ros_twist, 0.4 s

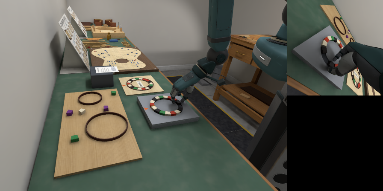R 402 115 40, 11 -18 -98, 83 56 -2, 13, tips 15 27 124, 15 67 125, 7 43 73. Base. Camera 376 767 429, 23 -83 -51, -95 -31 6

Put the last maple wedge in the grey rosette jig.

twist: {linear: {x: 0.012, y: 0.005, z: 0.046}, angular: {x: 0.00, y: 0.00, z: 0.00}}
gripper: {position: 0.018}
thumb: {thumb_x: 0.000, thumb_y: -0.009, thumb_z: 0.000}
index: {index_x: 0.001, index_y: 0.008, index_z: 0.000}
middle: {middle_x: 0.000, middle_y: 0.000, middle_z: 0.000}
cmd_vel: {linear: {x: 0.000, y: 0.000}, angular: {z: 0.000}}
